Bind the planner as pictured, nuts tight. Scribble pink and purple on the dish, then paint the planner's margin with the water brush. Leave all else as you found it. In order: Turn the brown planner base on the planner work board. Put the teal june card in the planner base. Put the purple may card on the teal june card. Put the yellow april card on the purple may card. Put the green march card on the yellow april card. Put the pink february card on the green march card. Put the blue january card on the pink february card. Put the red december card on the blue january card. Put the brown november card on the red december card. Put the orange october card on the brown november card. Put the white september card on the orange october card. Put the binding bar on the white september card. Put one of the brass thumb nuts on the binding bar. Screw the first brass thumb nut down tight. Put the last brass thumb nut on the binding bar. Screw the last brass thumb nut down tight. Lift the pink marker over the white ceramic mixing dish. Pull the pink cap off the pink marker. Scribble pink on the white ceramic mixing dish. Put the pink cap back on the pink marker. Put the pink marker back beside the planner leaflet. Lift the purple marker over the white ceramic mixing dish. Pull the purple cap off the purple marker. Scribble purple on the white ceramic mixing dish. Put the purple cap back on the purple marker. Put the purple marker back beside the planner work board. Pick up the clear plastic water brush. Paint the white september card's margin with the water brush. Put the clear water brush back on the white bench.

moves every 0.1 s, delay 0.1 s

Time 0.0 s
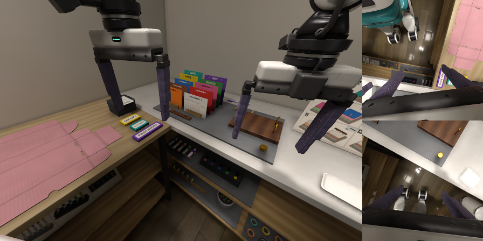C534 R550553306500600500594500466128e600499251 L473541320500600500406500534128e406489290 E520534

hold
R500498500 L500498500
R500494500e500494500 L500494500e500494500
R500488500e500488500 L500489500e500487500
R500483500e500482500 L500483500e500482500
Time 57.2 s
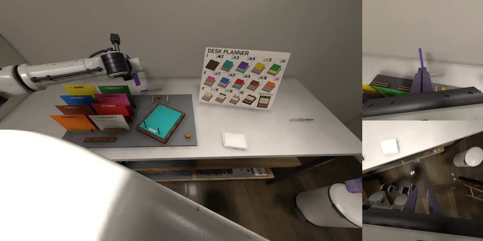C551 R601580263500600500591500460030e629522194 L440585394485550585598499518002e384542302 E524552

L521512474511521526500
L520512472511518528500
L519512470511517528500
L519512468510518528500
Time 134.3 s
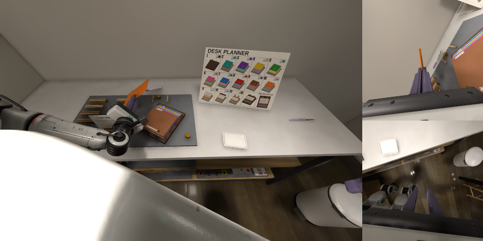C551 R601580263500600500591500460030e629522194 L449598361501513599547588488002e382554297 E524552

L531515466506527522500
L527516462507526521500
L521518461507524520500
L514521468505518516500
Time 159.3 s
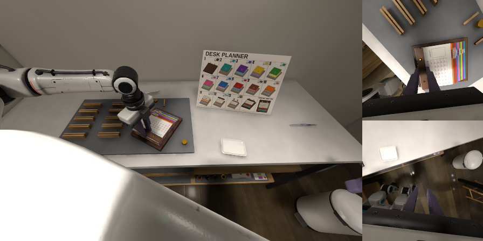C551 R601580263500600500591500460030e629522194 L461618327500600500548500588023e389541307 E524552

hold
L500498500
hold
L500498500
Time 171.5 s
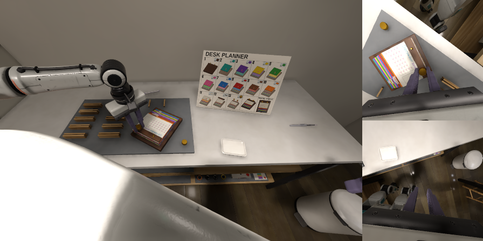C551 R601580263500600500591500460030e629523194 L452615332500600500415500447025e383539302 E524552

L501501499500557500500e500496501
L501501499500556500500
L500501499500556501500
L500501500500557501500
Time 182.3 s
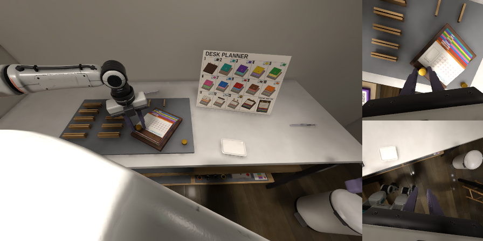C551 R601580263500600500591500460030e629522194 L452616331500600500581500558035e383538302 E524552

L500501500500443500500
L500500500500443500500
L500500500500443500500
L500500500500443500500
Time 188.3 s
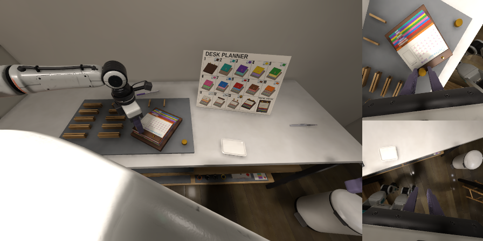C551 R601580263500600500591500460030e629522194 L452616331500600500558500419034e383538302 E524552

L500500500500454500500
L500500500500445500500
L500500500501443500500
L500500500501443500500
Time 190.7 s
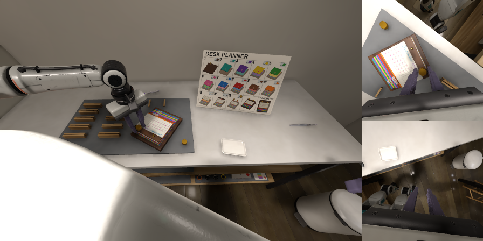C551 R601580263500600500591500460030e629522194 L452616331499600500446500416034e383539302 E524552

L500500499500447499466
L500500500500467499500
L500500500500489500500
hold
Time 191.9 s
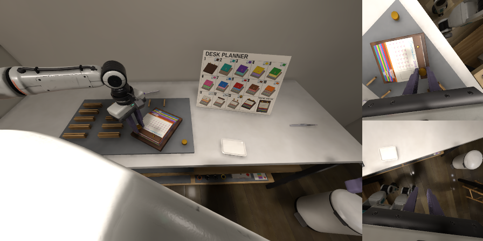C551 R601580263500600500591500460030e629523194 L452616331500600500440500420025e383539302 E524552

L500500500500557500500
L500500500500557501500
L500500500500557501500
L500500500499557500500
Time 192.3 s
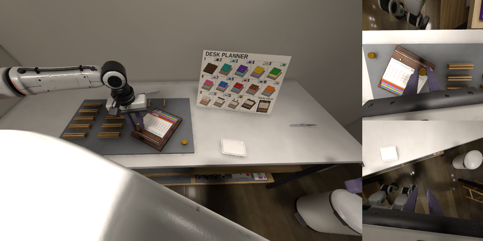C551 R601580263500600500591500460030e629522194 L452616331500600501400500506025e383539302 E524552

L500500500499557501500e501498502
L500500500500557501500
L501500500500557500500
L501500500500558500500
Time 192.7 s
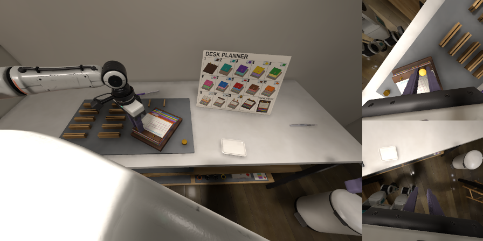C551 R601580263500600500591500460030e629522194 L452616331500600500440500580025e383539302 E524552

L501500500500558500500
L501500500500557500500e499497500
L501500500500557500500
L501500500500557500500
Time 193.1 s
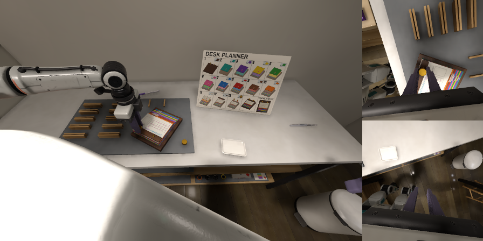C551 R601580263500600500591500460030e629522194 L452616331500600500513500599025e383539302 E524552

L501500500499557500500
L501500500499557500500
L501500500500557500500
L501500500500557500500
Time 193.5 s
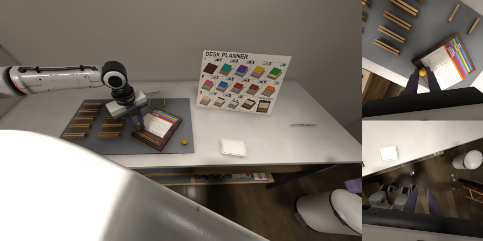C551 R601580263500600500591500460030e629522194 L452616331500600500590500543025e383539302 E524552

L501500500500558500500e500496501
L501500500499558500500
L500500500499557500500
L500500500500557500500
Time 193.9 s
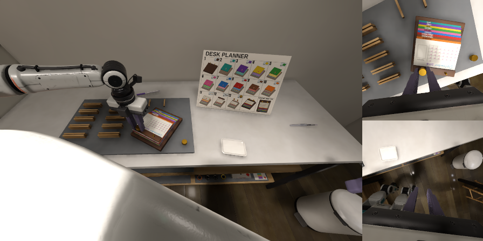C551 R601580263500600500591500460030e629522194 L452616331500600500595500468025e383538302 E524552

L500500500500553500500
L501500500500533500500
hold
hold
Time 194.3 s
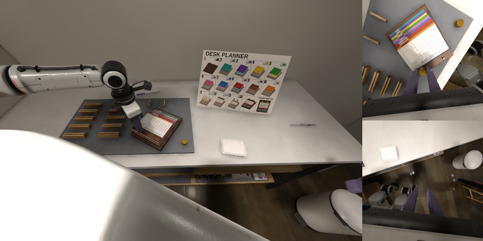C551 R601580263500600500591500460030e629522194 L452616331500600500558500419025e383538302 E524552

hold
L500500500500500500510
L500500500500500500509
hold
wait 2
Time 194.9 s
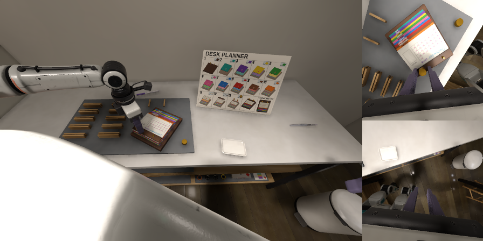C551 R601580263500600500591500460030e629522194 L452616331500600500558500419034e383538302 E524552

L500500500
L500500500500488500500
L500500500500466500500
L500500500500452500500
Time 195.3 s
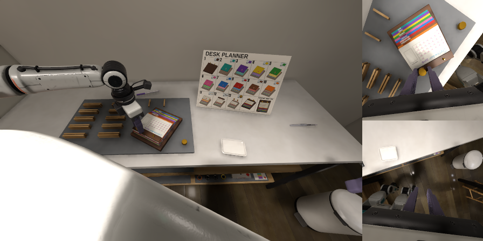C551 R601580263500600500591500460030e629522194 L452616331500600500570500428034e383538302 E524552

L500500500500448499500
L500500500500447500500e499497500
L500500500500447500500
L501500501501447500500
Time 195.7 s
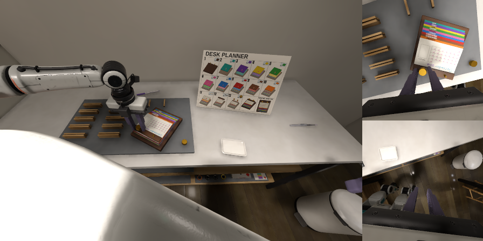C551 R601580263500600500591500460030e629522194 L452616331500600500600500500034e383538302 E524552

L500500500500447500500
L500500500500447500500
L500500500500447500500
L500500500500447500500
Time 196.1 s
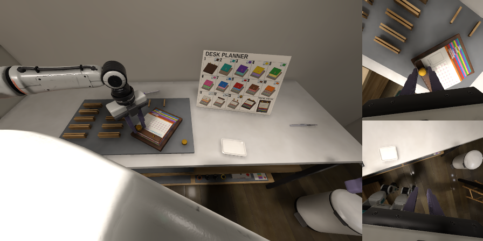C551 R601580263500600500591500460030e629522194 L452616331500600500560500580034e383539302 E524552

L500500500500447500500
L500500500500447500500e501499501
L500500500500448500500
L500500500500448500500
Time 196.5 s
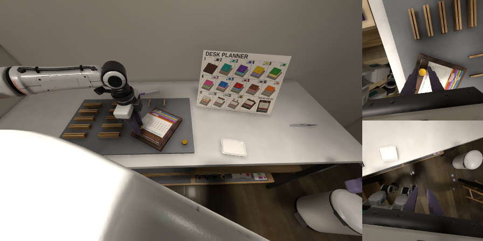C551 R601580263500600500591500460030e629522194 L452616331500600500493500600034e383539302 E524552

L500500500500447500500
L500500500500447500500
L500500500500447500500e502498502
L500500500500447500500
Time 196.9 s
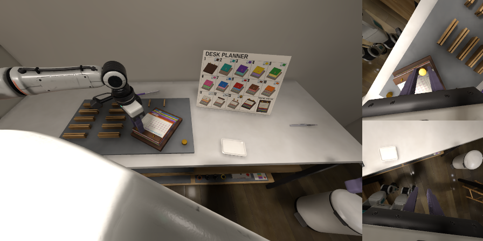C551 R601580263500600500591500460030e629522194 L452616331500600500417500556034e383539302 E524552

L500500500500447500500
L499500499500447500500
L500500500500447500500
L500500500500447500500
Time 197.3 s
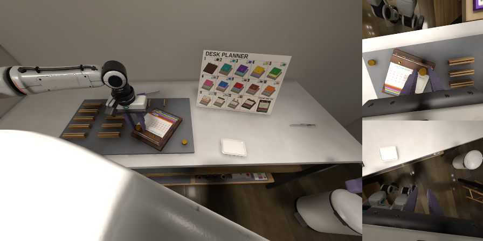C551 R601580263500600500591500460030e629522194 L452616331500600500401500488034e383539302 E524552

L500500500500447500500
L500500500500460500466
L500500499500481500500
L500500500
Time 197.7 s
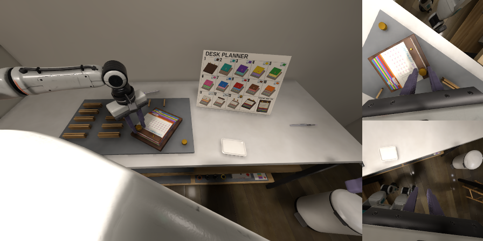C551 R601580263500600500591500460030e629522194 L452616331499600500430499428031e383540302 E524552

hold
hold
hold
L500500501500513500500e499497500
L500500501500536500500
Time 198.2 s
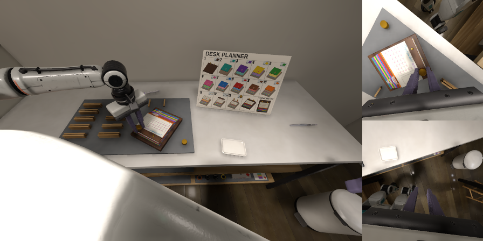C551 R601580263500600500591500460030e629522194 L452616331500600500425499434025e383539302 E524552

L500500501500552500500
L500500501500557500500
L500500501500557500500
L500500501500557500500e499497500
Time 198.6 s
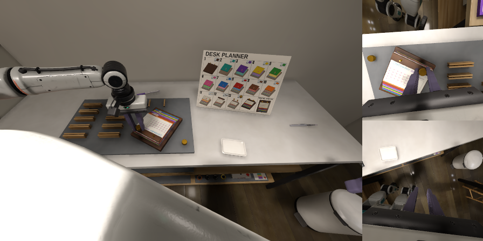C551 R601580263500600500591500460030e629522194 L452616331500600500400500500025e383539302 E524552

L500500501500557500500
L501500500500556500500
L500500500500556500500
L501500500500557500500
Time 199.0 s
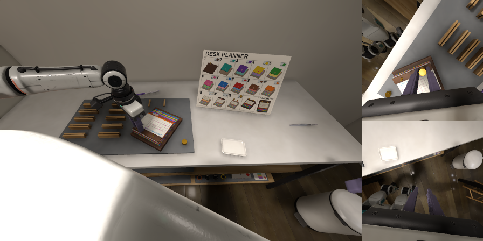C551 R601580263500600500591500460030e629522194 L452616331500600500444500583025e383539302 E524552

L501500500500557500500
L501500500500557500500
L501500500500557500500e501498501
L500500500500557500500
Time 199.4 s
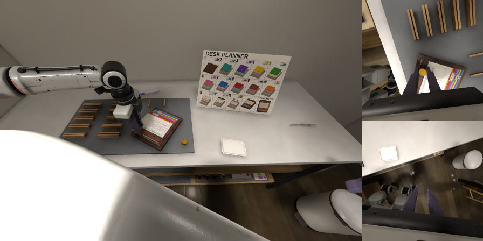C551 R601580263500600500591500460030e629522194 L452616331500600500517500599025e383539302 E524552

L500500500500557500500
L500500500500557500500
L500500500500557500500
L501500500500558500500e500497501
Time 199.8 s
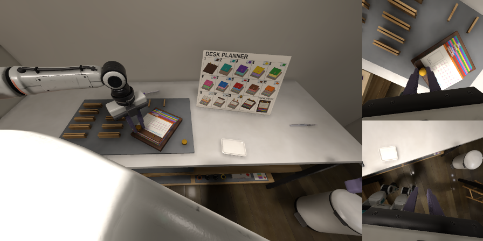C551 R601580263500600500591500460030e629522194 L452616331500600500591500542025e383539302 E524552

L501500500500558500500
L500500501500557500500
L500500501500557501500
L501500500500557500500
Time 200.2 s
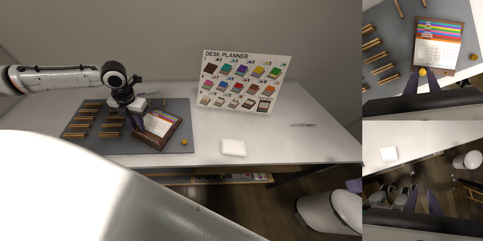C551 R601580263500600500591500460030e629522194 L452616331500600500590500457026e383538302 E524552

L501500500500544500500
L500500500500521500500
L500500499
hold
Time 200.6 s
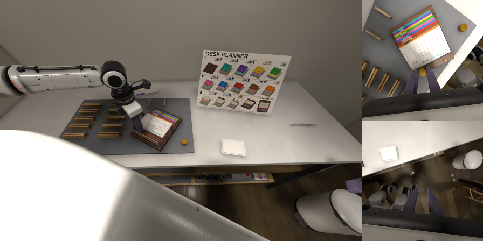C551 R601580263500600500591500460030e629522194 L452616331500600500567500425025e383538302 E524552

hold
L500500499500508500500
L500500499500515500500
L500500500499511500500
L501500500
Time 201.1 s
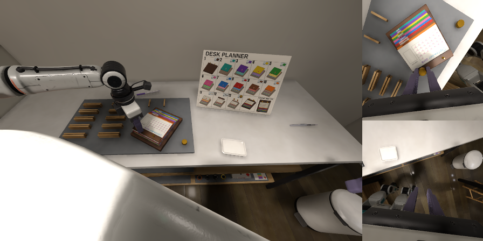C551 R601580263500600500591500460030e629522194 L452616331500600500558500419025e383538302 E524552

L501500500500501500500
hold
hold
L501500500500500500519
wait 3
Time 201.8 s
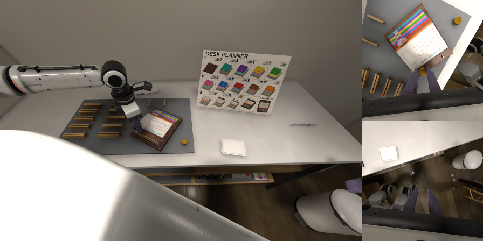C551 R601580263500600500591500460030e629522194 L452616331500600500555500417025e383538302 E524552

hold
hold
L500493500501499500500
L502479500501497500500
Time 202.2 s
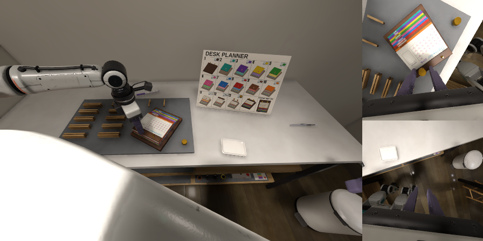C551 R601580263500600500591500460030e629522194 L452616331500600500555500417044e383538302 E524552

L507474500500490500500e502492504
L513479499500480499500e507493508
L519486499501473499500
L523490499500470499500
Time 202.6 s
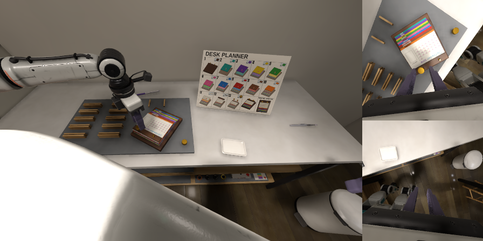C551 R601580263500600500591500460030e629522194 L455607331501600501568500427044e384536303 E524552

L525493499499468499500
L526495499499467499500
L526498498499467499500
L526500497499467498500
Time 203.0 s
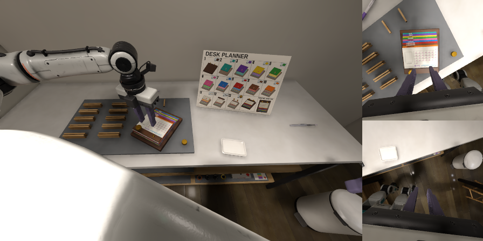C551 R601580263500600500591500460030e629522194 L467603330502600501596499473044e394537313 E524552

L526502497499466498500e518500513
L526503497499466499500e521500514
L526505496499467500500e522501514
L525507495498467500500
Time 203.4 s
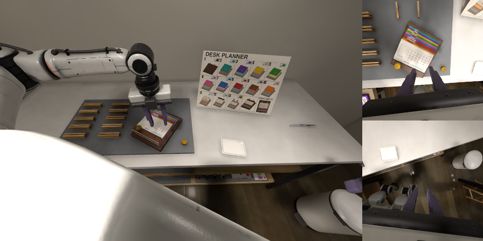C551 R601580263500600500591500460030e629523194 L477605329503600500598497518044e401537317 E524552

L524508495499466500500
L523510495500466500500
L522511494500467501500
L520512493499467501500
